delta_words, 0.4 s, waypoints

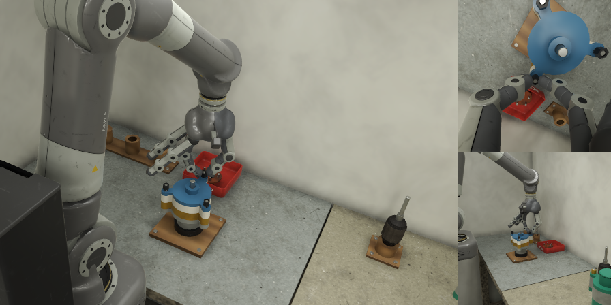R 22 702 910, 0 100 0, -99 0 -12, 7, tips 0 -15 177, 30 126 156, 0 15 179, -30 126 155. Camera 853, 7 58 81, 99 -11 0

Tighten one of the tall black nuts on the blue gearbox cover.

R left 1 cw 15 close 7t500513494i500500500m500483492r500500500
